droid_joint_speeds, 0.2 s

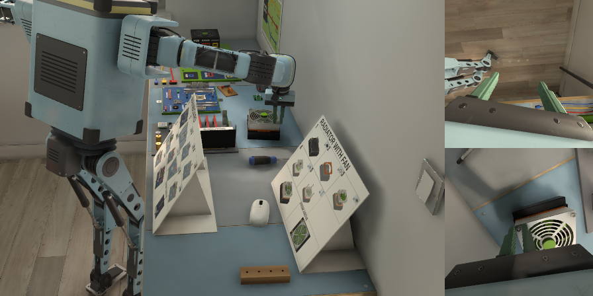R joints 89 66 -97 84 -95 68 -10, 465 -477 77, 0 0 -100, -49 87 -1, 14. L joints 118 103 -96 142 -87 97 -28, 241 419 263, 0 1 -100, 91 41 1, 82. Torso joints 487. Base. Camera -1086 -1296 1021, 70 49 -53, 58 -81 2

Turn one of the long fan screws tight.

[-0.04, 0.02, 0.05, 0.01, -0.01, 0.01, -1.90, 0.87, 0.00, 0.00, 0.00, 0.00, 0.00, 0.00, 0.00, 0.25, 0.000, 0.000, 0.000, 0.00]
